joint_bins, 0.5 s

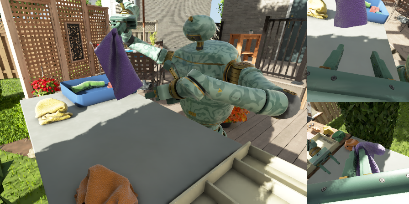R joints 137 42 -75 101 -108 68 9, 603 -78 1213, 68 61 -41, 68 -74 2, 9. L joints 102 53 -71 96 160 -73 141, 568 124 992, -2 -91 -41, -100 3 -2, 60. Torso joints 151. Base. Camera 975 620 1232, -58 -72 -39, -78 62 1

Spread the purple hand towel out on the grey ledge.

113 126 146 98 190 143 35 17 128 131 127 133 131 123 131 139 128 128 128 128
